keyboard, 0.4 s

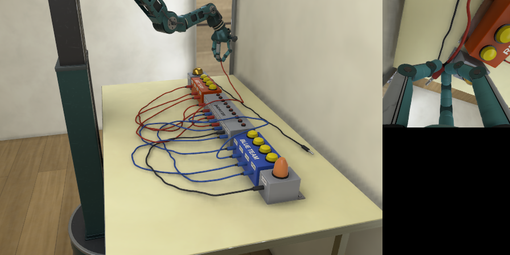R 139 484 1729, -3 100 3, -98 -3 -19, 4, tips 0 -17 152, 5 3 149, -7 4 149. Base. Camera 1417, 0 45 89, 100 1 0

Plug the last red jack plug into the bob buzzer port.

> a76 r17 s70 i3 e23 j4 z22 thumb 0 1 -2 index -1 -1 -2 middle 1 0 -2
